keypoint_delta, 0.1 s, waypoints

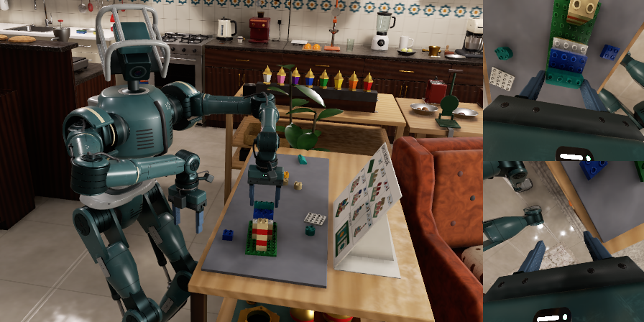R -140 726 1195, 1 100 0, 84 0 -54, 75. L 96 694 1293, 0 100 -1, -100 0 9, 68. Base. Camera 811, 1 39 92, 100 -3 0

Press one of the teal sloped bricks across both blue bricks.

R500499500500500500500500501 L501497500491500500505501498 B501500500
